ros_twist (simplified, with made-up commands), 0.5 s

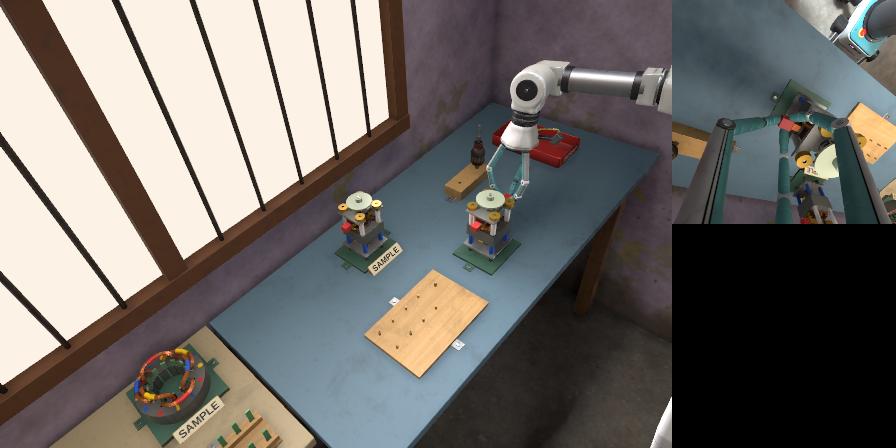R 567 -399 139, 0 18 -98, 1 98 18, 15, tips 0 -12 200, 15 7 200, -12 7 199. Base. Camera 95 497 1004, 59 -43 -68, -69 -71 -15

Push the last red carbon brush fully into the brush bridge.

twist: {linear: {x: 0.000, y: 0.007, z: -0.001}, angular: {x: 0.14, y: 0.00, z: 0.01}}
gripper: {position: 0.000}
thumb: {thumb_x: 0.000, thumb_y: 0.000, thumb_z: 0.000}
index: {index_x: 0.000, index_y: 0.000, index_z: 0.000}
middle: {middle_x: 0.000, middle_y: 0.000, middle_z: 0.000}
cmd_vel: {linear: {x: 0.000, y: 0.000}, angular: {z: 0.000}}
